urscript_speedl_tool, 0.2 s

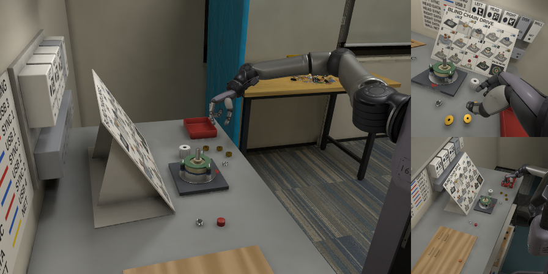R 62 439 1025, 0 84 -55, -99 -8 -12, 16, tips 13 19 104, 12 59 105, 5 36 62, -8 34 55. Base. Camera 546, 2 43 90, 100 -4 0

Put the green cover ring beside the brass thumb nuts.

speedl(in_tool([0.164, 0.109, 0.033, 0.35, -0.63, -0.81]), a=5)
rq_move(205)
set_thumb([0.000, 0.000, 0.000])
set_index([0.000, 0.000, 0.000])
set_middle([0.000, 0.000, 0.000])
set_ring([0.000, 0.000, 0.000])
set_base([0.000, 0.000, 0.00])
